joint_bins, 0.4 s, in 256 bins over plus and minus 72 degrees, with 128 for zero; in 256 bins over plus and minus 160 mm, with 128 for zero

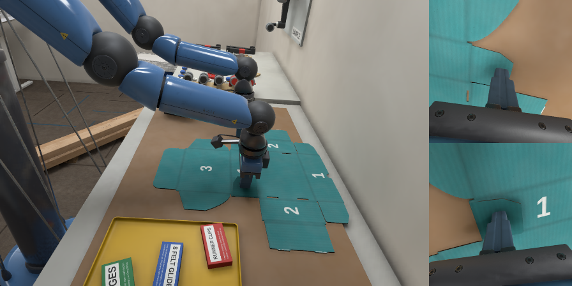R joints -7 39 36 10 -74 4, 625 -114 29, 0 17 -99, 0 99 17, 0. L joints -7 35 47 4 -80 7, 623 131 45, 3 -7 -100, 1 100 -7, 0. Torso joints 740. Base. Camera 531 -688 512, 0 85 -53, 100 3 5

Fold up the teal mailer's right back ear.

128 128 128 128 128 128 3 131 134 111 123 137 125 1 128 128 128 128
